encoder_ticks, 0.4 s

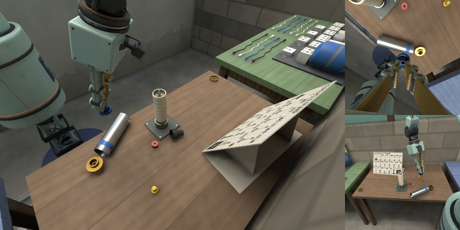R joints 65 40 124 -11 37 -6, 209 -480 255, -25 27 -93, -75 -66 1, 15. Torso joints 253. Camera 136 -888 584, 44 50 -74, 75 -67 0
2789,2505,3454,1923,2474,1979,15,253

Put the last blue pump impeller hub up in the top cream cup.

2692,2513,3366,1942,2552,1938,0,253
